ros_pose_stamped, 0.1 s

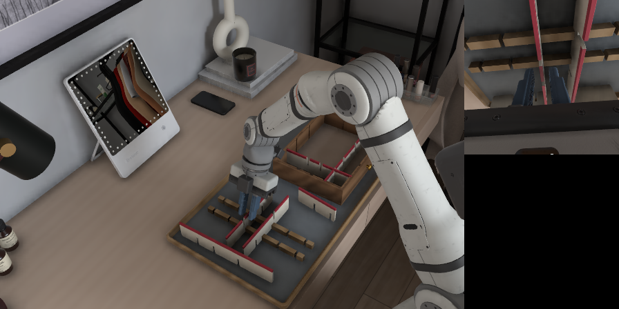R 552 139 825, -13 29 -95, -92 -40 0, 20. Camera -195 535 1779, 67 -33 -67, -49 -87 -6
pose: {position: {x: 0.5525, y: 0.1385, z: 0.8250}, orientation: {x: -0.824, y: 0.543, z: 0.137, w: 0.089}}
gripper: {position: 0.0199}

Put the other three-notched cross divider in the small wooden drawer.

pose: {position: {x: 0.5526, y: 0.1386, z: 0.8067}, orientation: {x: -0.824, y: 0.543, z: 0.136, w: 0.089}}
